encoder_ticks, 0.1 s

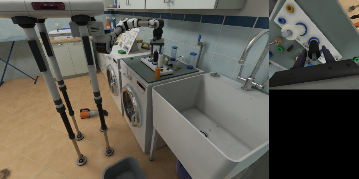R joints -48 108 79 116 -111 -92 51, 646 -93 983, 0 1 -100, -85 52 1, 52. Torso joints 583. Base. Camera 78 -1023 1307, 31 78 -53, 93 -38 -1
1500,3279,2944,3367,785,996,2633,52,583,0,0,2048

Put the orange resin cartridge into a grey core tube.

1500,3284,2931,3360,774,986,2635,52,583,0,0,2048
